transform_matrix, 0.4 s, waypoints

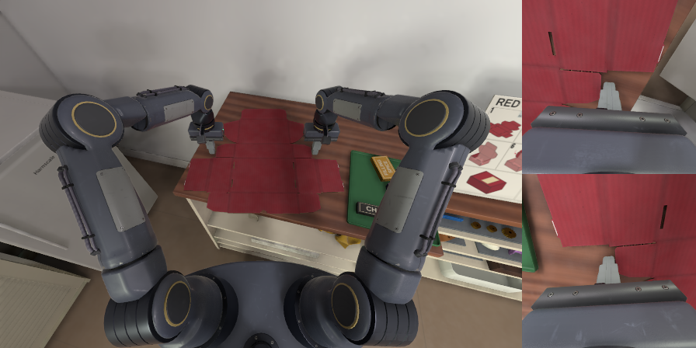R 567 -205 812, 0 -1 -100, 2 100 -1, 0. L 570 188 812, 0 1 -100, 1 100 1, 0. Base. Head 0 55. Camera 45 0 1406, 57 0 -82, 0 -100 0
right matrix: -1.000 0.016 -0.002 0.567 0.016 1.000 -0.010 -0.205 0.002 -0.010 -1.000 0.812; gripper: 0.000
left matrix: -1.000 0.011 0.000 0.570 0.011 1.000 0.010 0.188 0.000 0.010 -1.000 0.812; gripper: 0.000
base: 0.000 0.000 0.000
head: 0.002 0.960

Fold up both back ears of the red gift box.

right matrix: -1.000 0.008 -0.003 0.567 0.008 1.000 -0.001 -0.195 0.003 -0.001 -1.000 0.826
left matrix: -1.000 0.011 0.000 0.570 0.011 1.000 0.000 0.184 0.000 0.000 -1.000 0.810
